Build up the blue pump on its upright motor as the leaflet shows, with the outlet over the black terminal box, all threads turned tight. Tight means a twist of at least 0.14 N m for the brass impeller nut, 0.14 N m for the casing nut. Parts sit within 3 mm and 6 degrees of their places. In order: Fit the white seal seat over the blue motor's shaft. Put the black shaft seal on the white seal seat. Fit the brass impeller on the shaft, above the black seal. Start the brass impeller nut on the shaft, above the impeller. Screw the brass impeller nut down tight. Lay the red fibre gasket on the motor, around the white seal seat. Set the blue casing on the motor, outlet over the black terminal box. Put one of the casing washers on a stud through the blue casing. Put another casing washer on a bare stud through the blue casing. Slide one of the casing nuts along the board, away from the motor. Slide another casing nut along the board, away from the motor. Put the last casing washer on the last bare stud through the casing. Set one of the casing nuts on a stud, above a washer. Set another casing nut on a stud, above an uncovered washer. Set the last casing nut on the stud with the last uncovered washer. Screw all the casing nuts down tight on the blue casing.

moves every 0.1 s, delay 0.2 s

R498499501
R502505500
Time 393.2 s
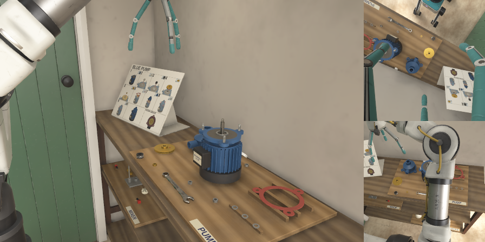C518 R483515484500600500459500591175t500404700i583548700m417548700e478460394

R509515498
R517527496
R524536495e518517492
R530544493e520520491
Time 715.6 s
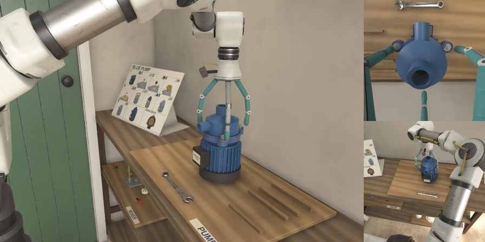C518 R533572457500600500506500600155t500414699i572541700m429541700e496477375

R490498483t500507502i501500500
R504499481t500501500i501500500
R513499484
R519499492t500498499m499494500
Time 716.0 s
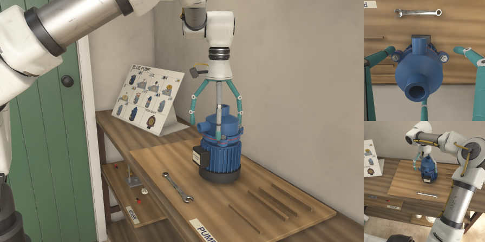C518 R527572454501600500506500600152t500418700i571542700m428543700e494473371

R520499501m498493500
R514499512m499492501
R505499519m500498500
R494498513e498499512
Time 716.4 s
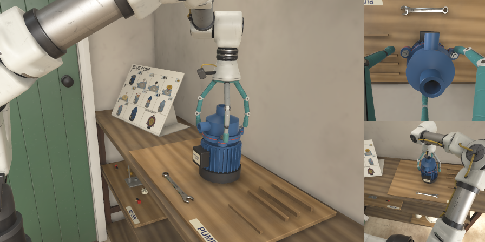C518 R532572451500600500506500600154t500417699i573541700m428543699e496475369

R487499503i493504501m500501500
R487499497i497501500
R491498497
Ri500501500
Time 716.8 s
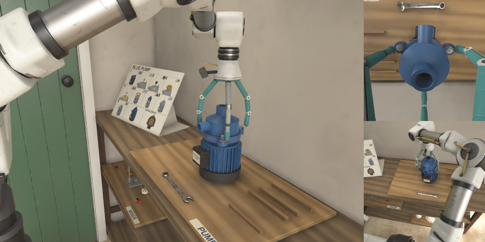C518 R532572455500600500506500600153t500417699i572541700m428541699e495476373

Ri501500500
hold
R499497500t500499500i502500500m499501500
R499489500
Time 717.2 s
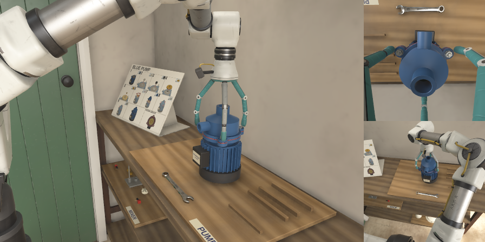C518 R530572454500600500507500600153t500417699i572542699m428541700e495475372

R500480500
R499472500
R499473500500503500500
R499481500500520500500e493489506
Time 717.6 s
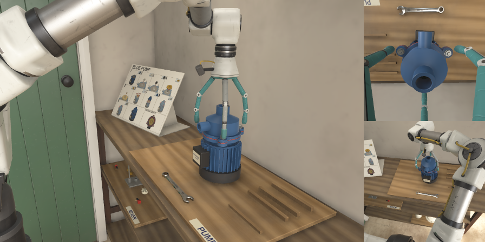C518 R531568454500600500507500600156t500416699i573542699m427542700e495474371

R499490501500538500500e490487509
R499496501499550500500e492491508
R499498501500554500500e497497505
R499499500500555500500e500500502
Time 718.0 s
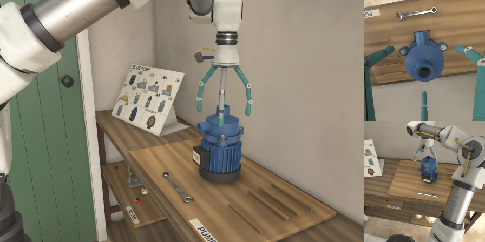C518 R531561454500600500528500596156t500416699i574542699m427542700e492469372

R499499500500555500500e501501502
R498499500500555500500e501501501
R498499501500555499500e502503500
R499499501500555499500
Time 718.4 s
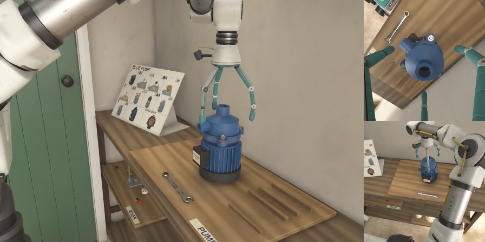C518 R531561454500600500582500557156t500416699i574542699m427542700e491468373

R499499500500556500500e502503499
R499498500500556500500e504505499
R498501500500552500500t500501500i499500500m501500500
R499509500500536500500i498500500m501499500
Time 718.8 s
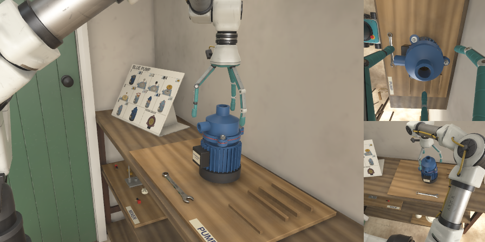C518 R531561454500600500600500490156t500416699i574542699m427542700e490468374

R498519501
R498523500
R499521501
R498512500
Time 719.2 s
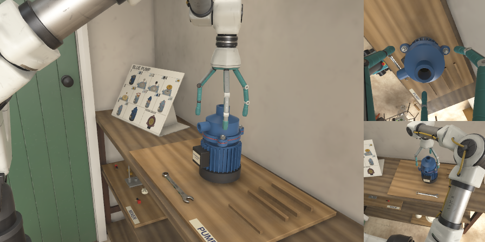C518 R531564454500600500583500445154t500417699i572542699m428541700e491469374

hold
R498500500
hold
hold
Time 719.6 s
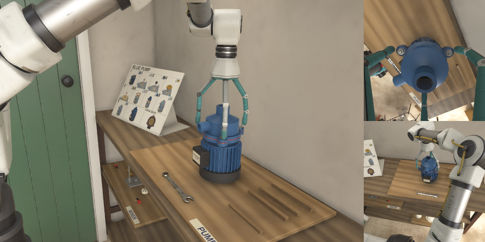C518 R531570454499600500583500444154t500417699i572542699m428541700e492471374

R499501501500501499500
R499502501500503499500
R499503501
R499502501500503500500
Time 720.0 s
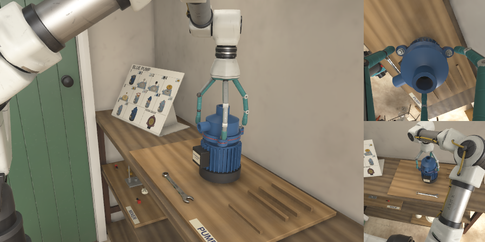C518 R531571454500600500583500444154t500417699i572542699m428541700e493471374

R502501502
R504500504
R501499510
R496499514
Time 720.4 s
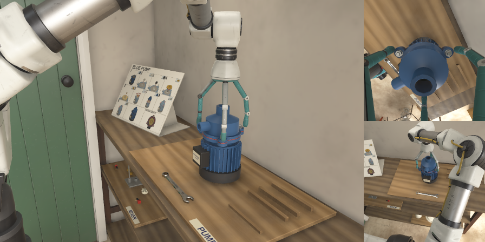C518 R532572454500600500581500441154t500417699i572542699m428541700e493471375

R487499509
R482498500m505496501
R484497489m508493502
R491498482m507495502
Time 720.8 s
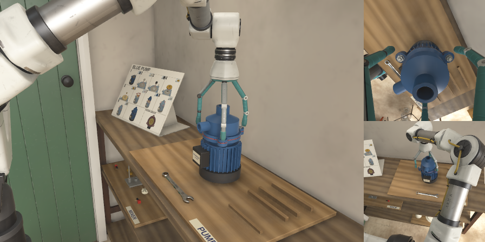C518 R530572457500600500581500441158t500417699i572542699m423545698e493472377

R502500481m501500500
R511499484m499501500
R517499491i493503501e511516494
R519499500499501500500i490502502m498501500e511519503
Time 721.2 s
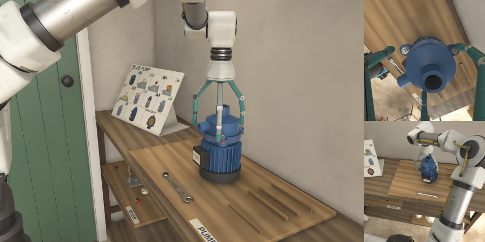C518 R528572452500600501581500442155t500417699i579539698m430540700e492470372

R515499513i498500501
R507499521t500503501i500499500
R498498522t500508502i501499500
R487500517t500507502
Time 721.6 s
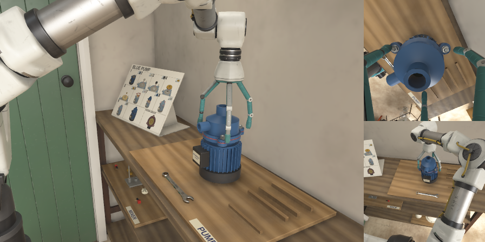C518 R534572452500600500581500442157t500411698i571542700m428542700e495475371

R479498507t500501500i501500500
R477498497t500499500
R482498488m502492501
R489499483t500499500m503490502e499493482
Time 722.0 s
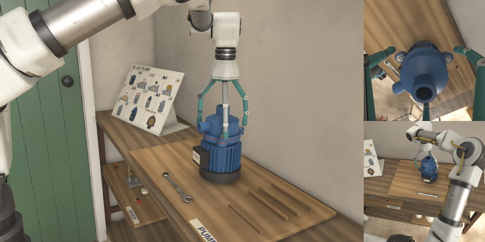C518 R531572457500600499581499442156t500419700i572541700m427550698e495475376

R502499481m501497501e501497485
R512499484m499500500
R518499492i493503501m500501500
R519500501i490503502
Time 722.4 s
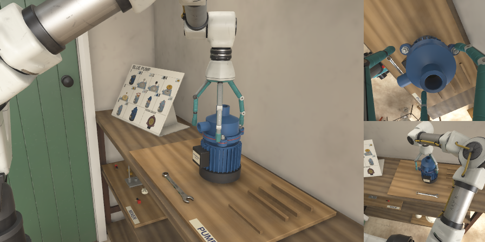C518 R528572452501600500581500442156t500417700i579538699m428540700e494472371

R514499513i497500501
R507498520i500499500
R498498522t500507502
R488499517t500506501i501500499
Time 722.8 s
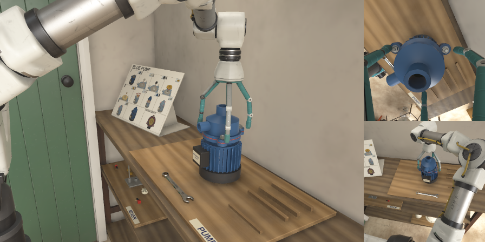C518 R534572452500600500581500442156t500411698i570542700m428541700e495475371

R479499507t500501500
R477499497e496491493
R481499488m500493500
R488498483t500499500m501491501
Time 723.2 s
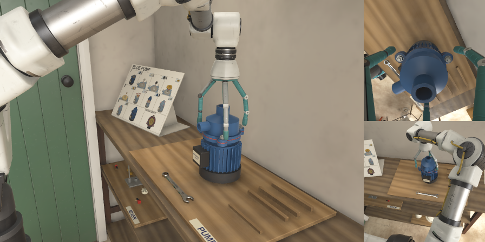C518 R531572457501600499581499442154t500418700i571541699m430551699e495475376

R501498482m501495501
R512499484m499499500
R518499491i493503502
R519499500i491503502
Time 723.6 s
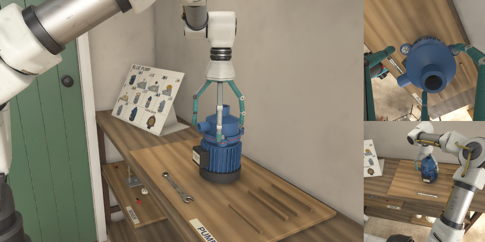C518 R528572452500600500581500442155t500417700i578539698m429541700e494472371

R514498513i498500501
R507499521e500507522
R498499522t500507501
R487500517t500506501
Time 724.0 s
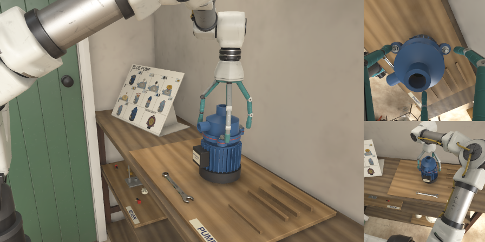C518 R534572452500600500581500442157t500411698i571542700m428541699e496475371

R479498507t500501500
R477498497i501499500
R482498488t500499500m500493501
R488498482m499488502
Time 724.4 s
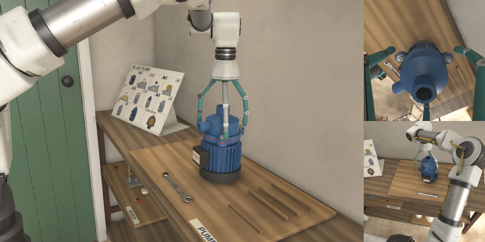C518 R531572457501600500581499442155t500418700i571542700m430551698e494475376

R501498481
R512499484i498501500m500499500e503502489
R518500492i493503501
R519499501i491503501m500501500
